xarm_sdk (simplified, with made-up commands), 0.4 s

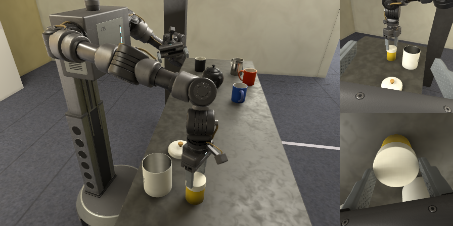R 669 -434 98, 0 0 -100, -28 -96 0, 64. L 442 -5 334, 44 -90 -7, -89 -42 -17, 110. Camera 777 -965 651, -30 81 -51, 94 35 0
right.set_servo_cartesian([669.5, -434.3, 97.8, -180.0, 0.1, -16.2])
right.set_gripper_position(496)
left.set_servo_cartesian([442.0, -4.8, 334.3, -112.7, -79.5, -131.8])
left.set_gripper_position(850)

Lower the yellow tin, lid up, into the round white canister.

right.set_servo_cartesian([669.8, -434.3, 108.5, -179.9, 0.2, -16.2])
right.set_gripper_position(386)
left.set_servo_cartesian([442.1, -4.4, 334.2, -112.6, -79.5, -131.8])
